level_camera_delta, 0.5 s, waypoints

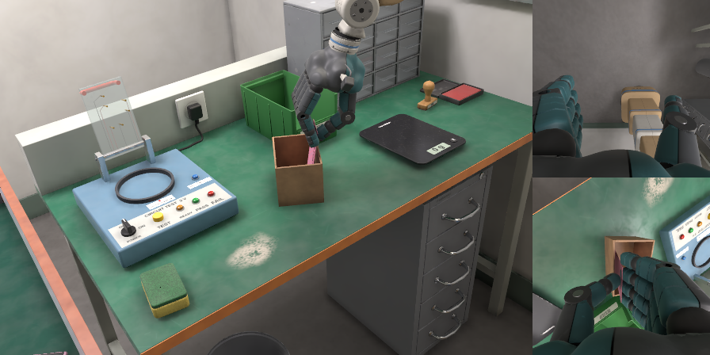R 60 530 1009, -33 94 -3, -94 -33 -6, 0, tips 0 -14 179, 43 9 183, 14 9 183, -14 9 183, -43 9 183. L 356 368 -54, 0 100 0, -57 0 82, 156, tips 0 97 180, 43 -93 183, 14 -93 183, -14 -93 183, -43 -93 183. Camera 678, -5 54 84, 100 9 0

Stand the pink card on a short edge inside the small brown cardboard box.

R500521500500501501500t500509497i500497499m500495498r500495498l500496498 L500500500500500500500
